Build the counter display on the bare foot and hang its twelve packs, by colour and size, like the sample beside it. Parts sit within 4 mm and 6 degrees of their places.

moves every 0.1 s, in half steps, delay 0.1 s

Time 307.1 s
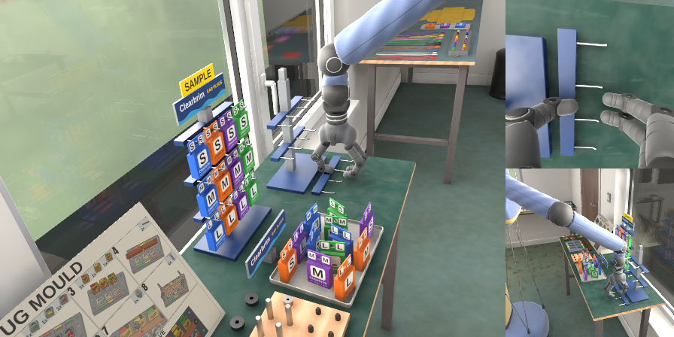C529 R551667522502600499589497454036t500470658i515529660m485529660e630513492

R523502488
R522500486
R519498486
R518498487
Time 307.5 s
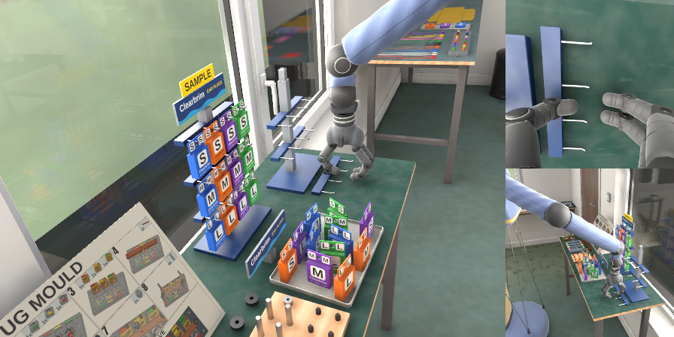C529 R556667519502600499589497454036t500470658i515529660m485529660e635513493

R511498492
hold
hold
R490476503
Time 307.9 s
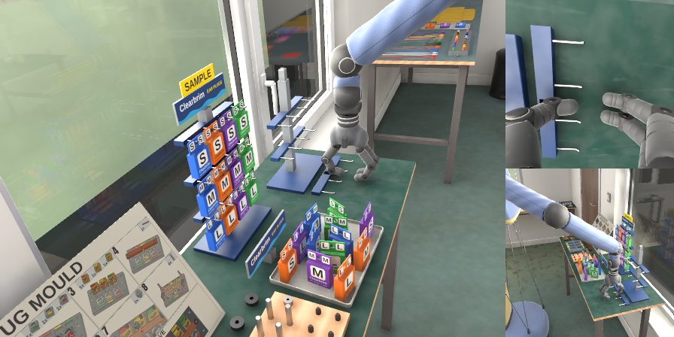C529 R558668518502600499589497454036t500470658i515529660m485529660e638513494

R479458508
R469460512500498500500
R468474513
R477484509
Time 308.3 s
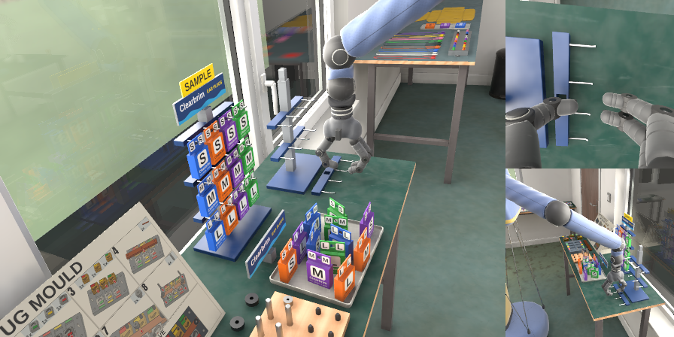C529 R553661520502600499589498455036t500470658i515529660m485529660e636510494

hold
R502496499
hold
hold
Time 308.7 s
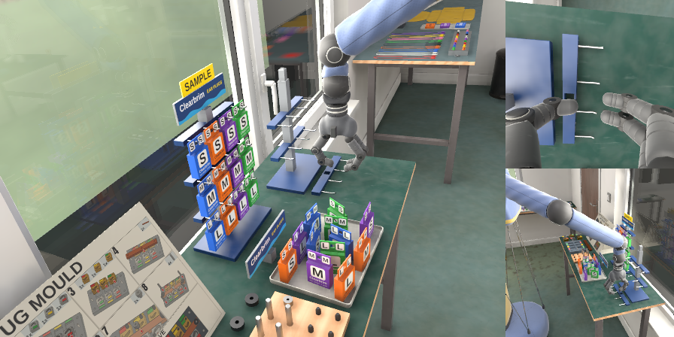C529 R551660522502600499589497455036t500470658i515529660m485529660e633510493

hold
hold
hold
R500498497498500497500t500495500i500505500m500504500
R500498497497500492500t500491506i500512509m500512509
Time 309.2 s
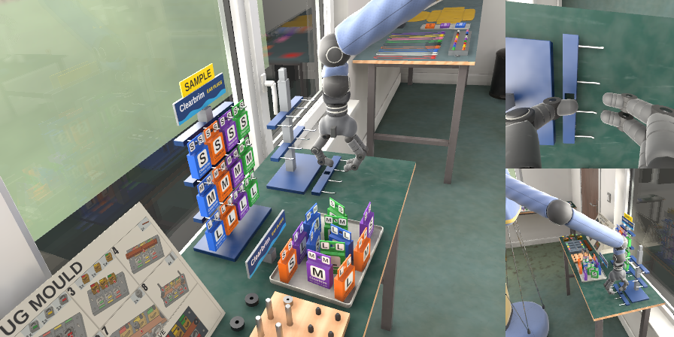C529 R551660522503600498589497455036t500470658i515529660m485529660e633510493

R498498497498500494500t500490509
R499500496t500493507
R503502498t500496504
R502502496t500498501
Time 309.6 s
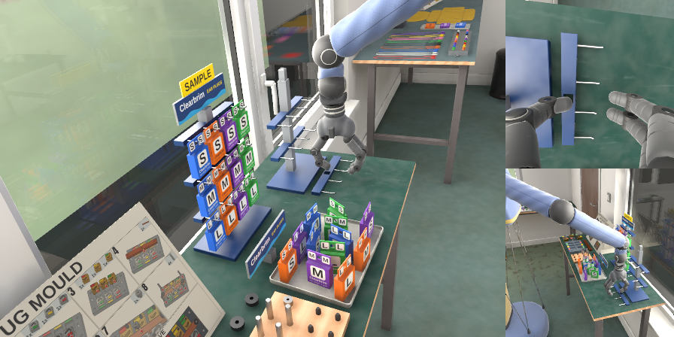C529 R551661522506600497589493455059t500460666i515541669m485541669e629511492

R500502497t500497501
R500502497t500500499
Rt500502499
R499498496t500501500
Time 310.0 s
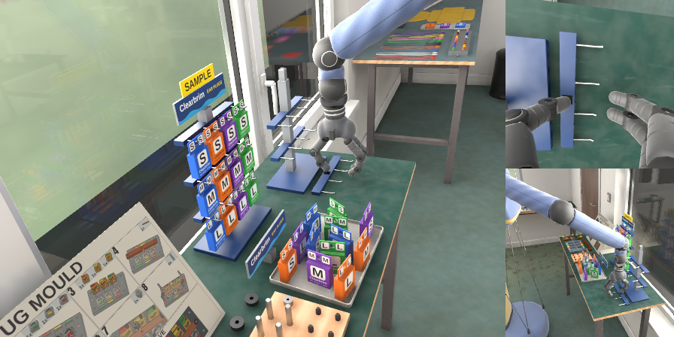C529 R551662522506600497589493455060t500458668i515541669m485541669e629511492

hold
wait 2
R500498497
R500500497
R500500497
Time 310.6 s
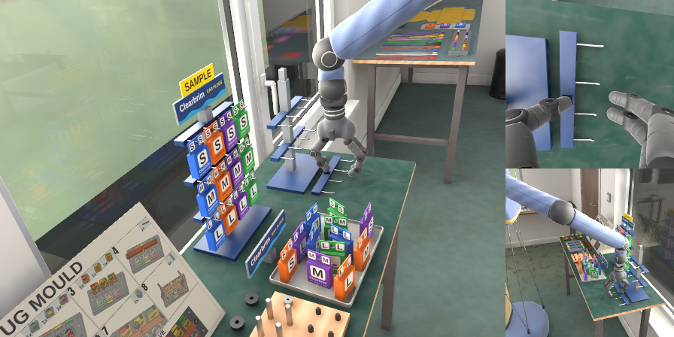C529 R551663521506600497589493455060t500458668i515541669m485541669e629512492

R502500499
R503500498
hold
R500496497
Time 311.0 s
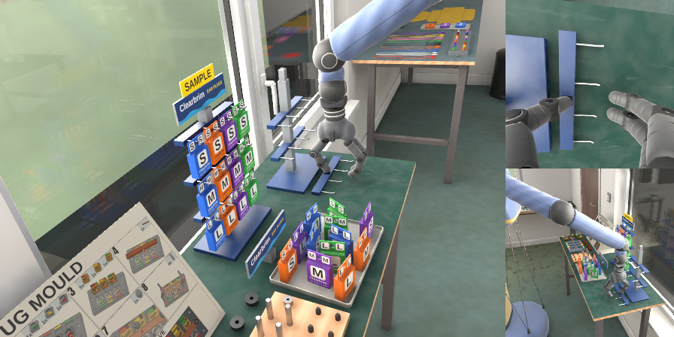C529 R551663521506600497589493455060t500458668i515541669m485541669e628512492

hold
hold
R500500497
R500504497
R500506497
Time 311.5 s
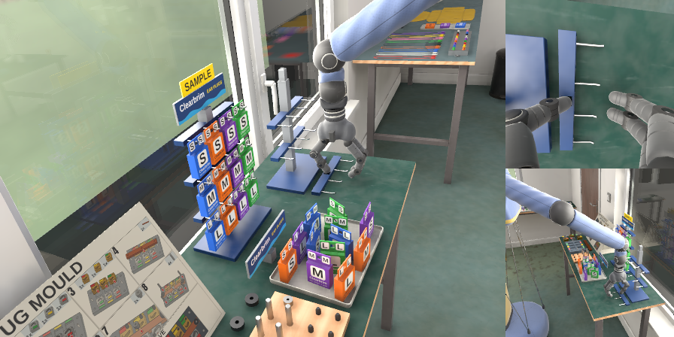C529 R551664521506600497589493455060t500458668i515541669m485541669e628512492

R500504497
R500496497t500499500
Rt500498500
hold
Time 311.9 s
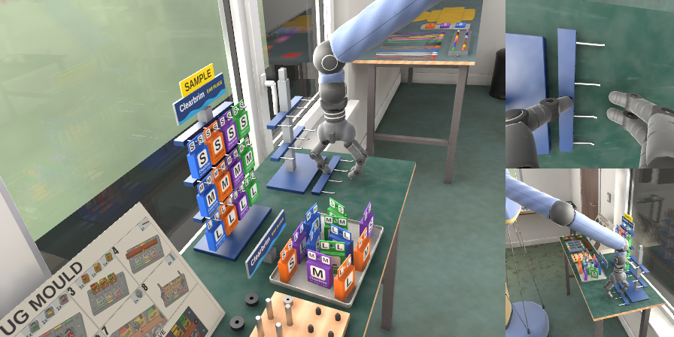C529 R551664521506600497589494455059t500459667i515541669m485541669e628513492

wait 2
Rt500499501
hold
R502498496
R505500496
R511502492
R519500489t500499500
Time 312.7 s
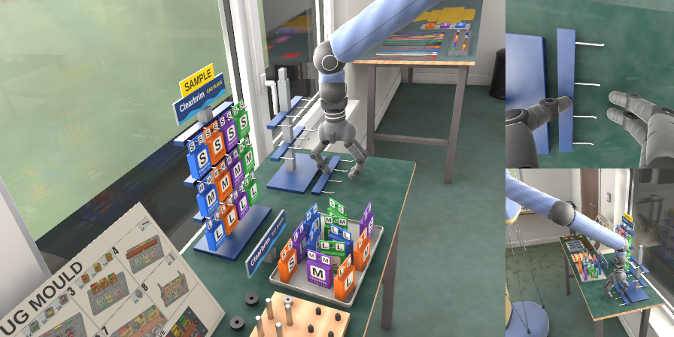C529 R551665521506600497589494455060t500458668i515541669m485541669e628513492

R523500488499500498500
R525500487
R524500485
R524500485t500502500
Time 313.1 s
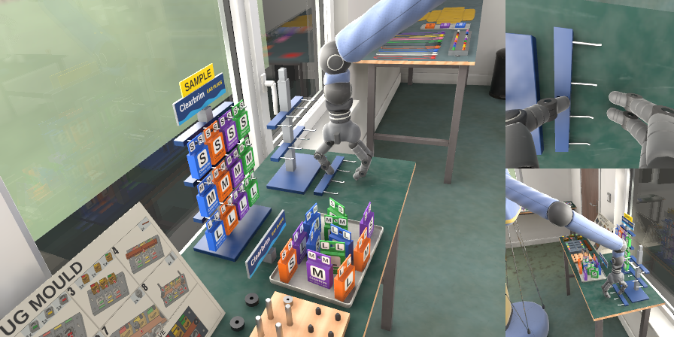C529 R555665519506600497589493455063t500456668i515541669m485541669e632512493

R524500485t500503500
R522500486t500503500
R515500489t500504500
hold
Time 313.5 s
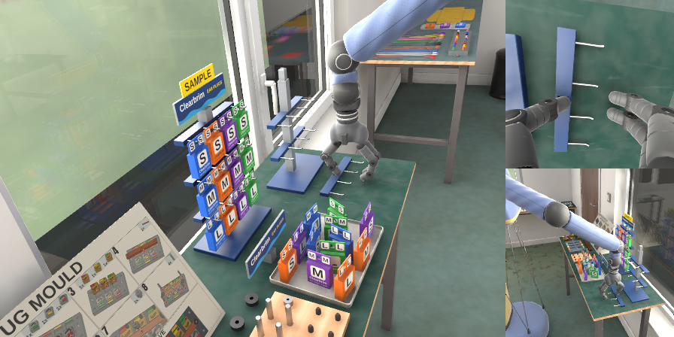C529 R560665517506600497589494455062t500456668i515541669m485541669e637512494

R504500495
Rt500503500
R502496496t500502500i500495492m500495492
R497480500t500501501i500488491m500488491
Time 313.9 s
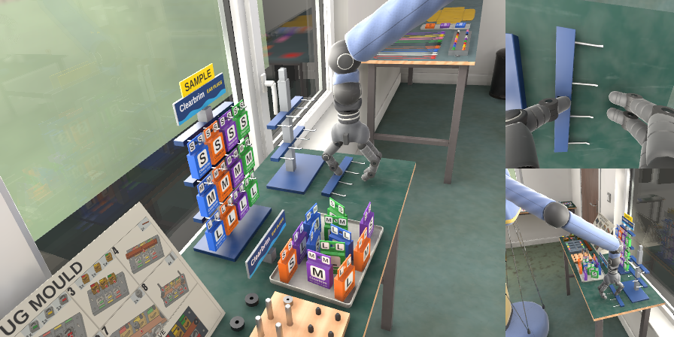C529 R560665517506600497589493455061t500457668i515541669m485541669e638512494

R488466504500502500500i500488493m500488493
R472472513502504503500t500501499i500501501m500501501
R464490519502504503500t500507494i500500498m500500498
R461498518502504503500t500504494i500495499m500495499
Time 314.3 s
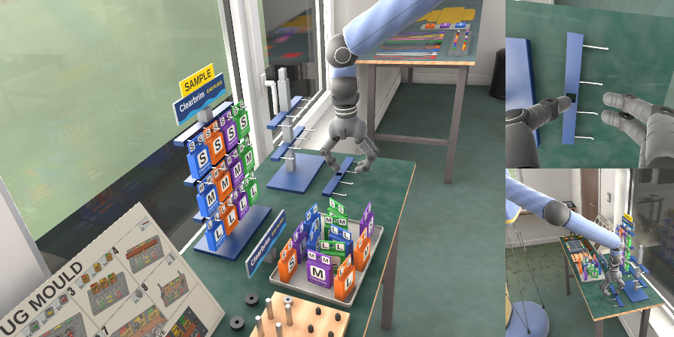C529 R557661519505600497588495454049t500458668i515530661m485530661e637510494

R465500516502506503500t500510492i500493498m500493498
R481498508t500508496i500499499m500499499
R496496501t500502498i500498499m500498499
Rt500498499i500499500m500499500
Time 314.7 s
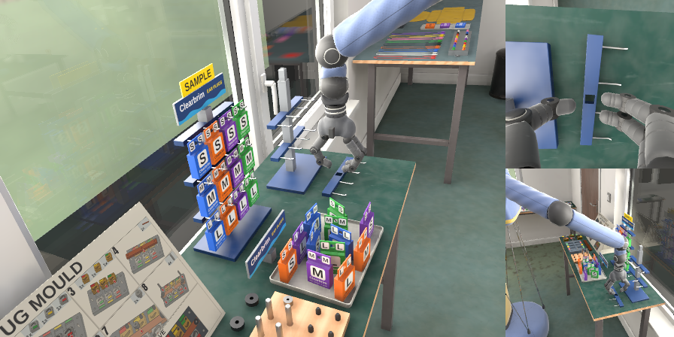C529 R550661522503600498587496451036t500469659i515527660m485527660e632512493

Rt500501499i500501500m500501500
Rt500506498i500499500m500499500
Rt500505500i500499500m500499500
Rt500503500i500498500m500498500
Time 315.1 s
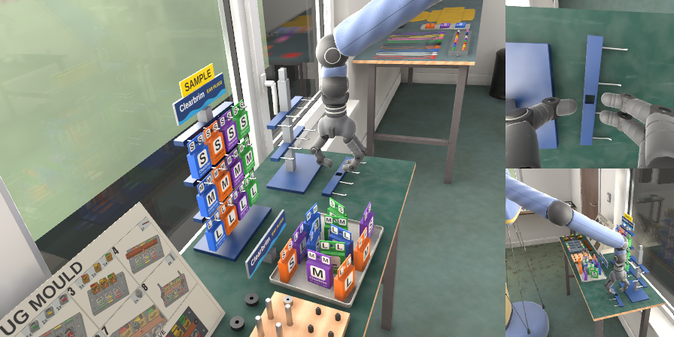C529 R551661522503600498587497451034t500470658i515527660m485527660e632512493

Rt500504499i500495499m500495499
R500496497t500501500i500499500m500499500
Rt500500501i500501501m500501501
R500500497t500495501i500505501m500505501
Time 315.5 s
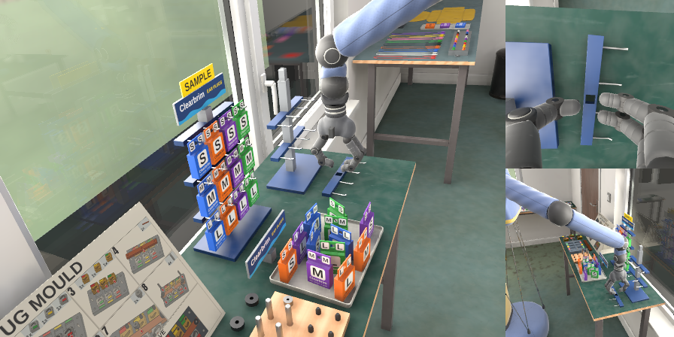C529 R550661522503600498587497451026t500475658i515523659m485523659e632512493

R502514496
R505526494500502500500t500497500
R505532496
R503526498
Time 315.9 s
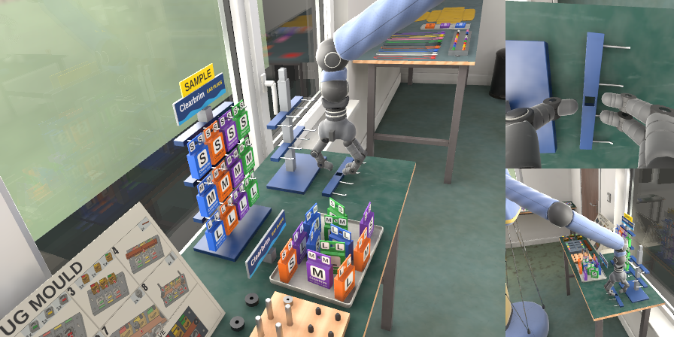C529 R551665522503600498587497450035t500470659i515528660m485528660e631514492

R500512497
R500502497
hold
hold
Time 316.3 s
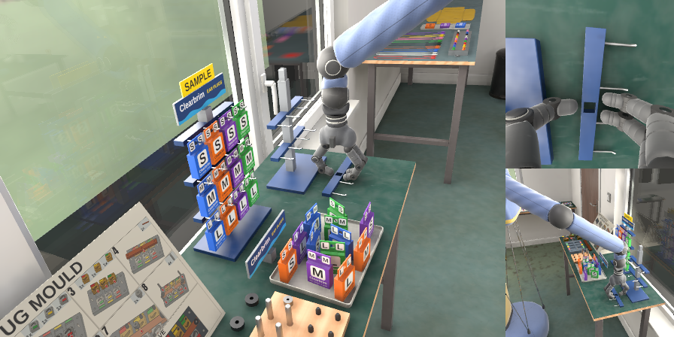C529 R551669522503600498587497450036t500470659i515528660m485528660e630516491

hold
R500498497
R500502497
R500502497
R500502497t500507500i500495500m500495500
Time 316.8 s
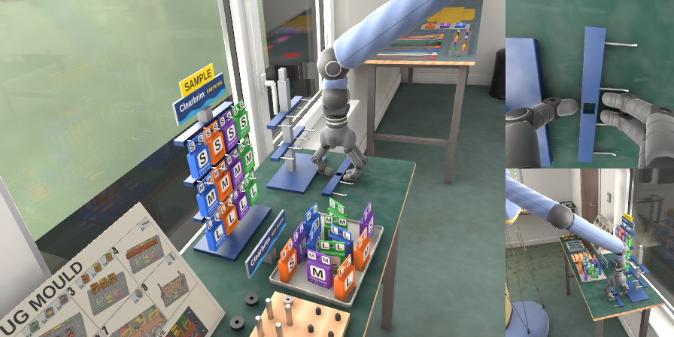C529 R551669522503600498587497450036t500470658i515528660m485528660e630517491

hold
R502500496i500495500m500495500
Ri500495500m500495500
R502502496t500497501i500495500m500495500
